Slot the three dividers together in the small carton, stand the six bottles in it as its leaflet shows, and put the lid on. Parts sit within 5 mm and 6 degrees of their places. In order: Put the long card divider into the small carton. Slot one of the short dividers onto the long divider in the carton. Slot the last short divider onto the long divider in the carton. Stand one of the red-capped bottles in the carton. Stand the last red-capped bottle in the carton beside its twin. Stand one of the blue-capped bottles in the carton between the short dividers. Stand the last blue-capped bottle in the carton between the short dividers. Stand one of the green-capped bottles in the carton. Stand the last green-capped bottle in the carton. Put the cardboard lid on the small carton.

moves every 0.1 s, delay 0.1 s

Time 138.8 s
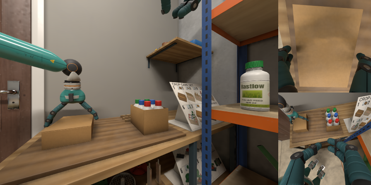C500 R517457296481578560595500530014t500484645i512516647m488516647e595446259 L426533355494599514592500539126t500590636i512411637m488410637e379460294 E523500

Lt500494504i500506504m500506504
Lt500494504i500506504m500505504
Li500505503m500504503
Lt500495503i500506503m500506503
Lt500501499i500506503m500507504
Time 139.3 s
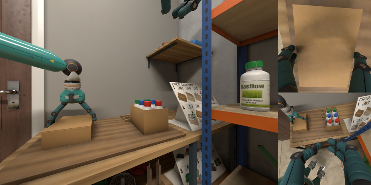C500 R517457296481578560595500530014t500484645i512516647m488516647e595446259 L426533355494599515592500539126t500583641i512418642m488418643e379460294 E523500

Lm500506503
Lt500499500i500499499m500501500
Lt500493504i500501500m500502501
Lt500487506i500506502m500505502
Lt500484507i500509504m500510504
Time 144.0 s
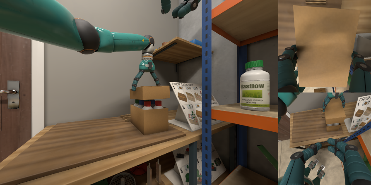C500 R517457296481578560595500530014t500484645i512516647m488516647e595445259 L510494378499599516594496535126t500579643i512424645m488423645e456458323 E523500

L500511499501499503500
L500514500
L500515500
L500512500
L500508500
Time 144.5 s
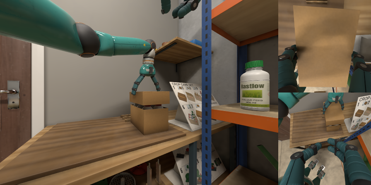C500 R517457296481578560595500530014t500484645i512516647m488516647e595445259 L510500378495598517593498536126t500579643i512424645m488423645e456461323 E523500

L500503500t500488505i500511504
hold
hold
hold
L500501500
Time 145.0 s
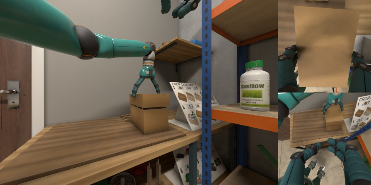C500 R517457296481578560595500530014t500484645i512516647m488516647e595445259 L510502378495598517593498536126t500579643i512425645m488424645e455462323 E523500

L500503500
L500506500
L500508499500499501500
L500511499
L500512500500500500500
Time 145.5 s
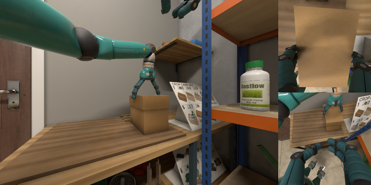C500 R517457296481578560595500530014t500484645i512516647m488516647e595445259 L510505378495598517593499537126t500579643i512425645m488424645e455463324 E523500

L500512500
L500510500
L500508500
L500505500
L500503500
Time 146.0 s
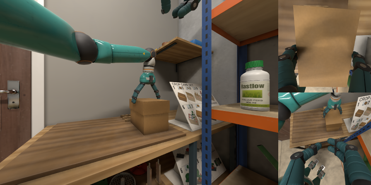C500 R517457296481578560595500530014t500484645i512516647m488516647e595445259 L510510378495598517593498536126t500579643i512424645m488424645e454466324 E523500

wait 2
Lt500493503i500505502m500505502
Lt500499500i500500501m500500501
Lt500501499i500498500m500498499
Lt500502498i500498499m500498498
Lt500503498i500498498m500497497
Lt500506496i500491494m500492495
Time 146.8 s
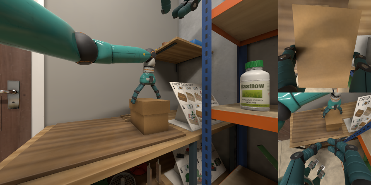C500 R517457296481578560595500530014t500484645i512516647m488516647e595445259 L510511378495598517593499536126t500582641i512421644m488421643e454466324 E523500

Lt500506496i500491494m500491495
Lt500503498i500494496m500495497
Li500499499m500499500
Lt500499501m500501501
L500498500
L500495500
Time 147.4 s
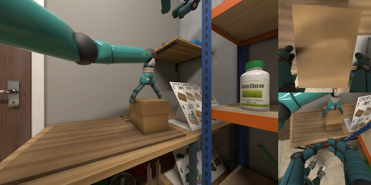C500 R517457296481578560595500530014t500484645i512516647m488516647e595445259 L510511378495598517593498536126t500587638i512414639m488414639e454466324 E523500

L500488500
L499482499
L497476496
L493471492
L488468485
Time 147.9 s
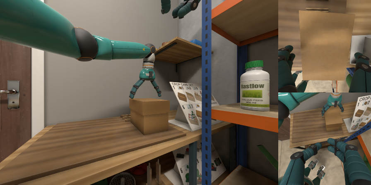C500 R517457296481578560595500530014t500484645i512516647m488516647e595445259 L509503377495598517593498536126t500587638i512414639m488414640e454462324 E523500

L482467479
L480469477e472480497
L481474478e473475494
L485480482e480477494
L490486487e486484495
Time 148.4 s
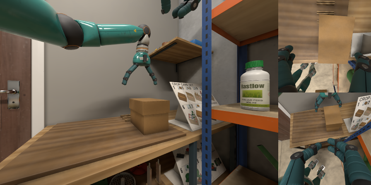C500 R517457296481578560595500530014t500484645i512516647m488516647e595445259 L501487367495598518593498537126t500587638i512414639m488414640e441452322 E523500

L494494493e493493498
Le498497498
hold
L500500500
hold
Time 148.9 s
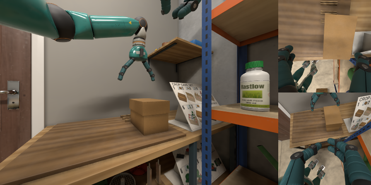C500 R517458296481578560595500530014t500484645i512516647m488516647e595446259 L498484364495598517593498537126t500587638i512414639m488414640e437448321 E523500

hold
hold
hold
hold
hold
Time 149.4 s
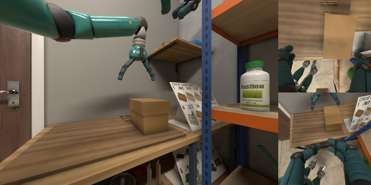C500 R517458296481578560595500530014t500484645i512516647m488516647e595446259 L498484364495598517593498537126t500587638i512414639m488414640e437448321 E523500

hold
hold
hold
hold
hold
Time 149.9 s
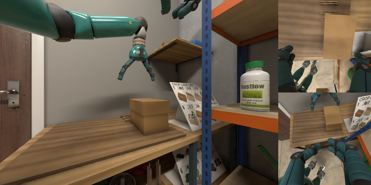C500 R517458296481578560595500530014t500484645i512516647m488516647e595446259 L498484364495598517593498537126t500587638i512414639m488414640e437448321 E523500

done
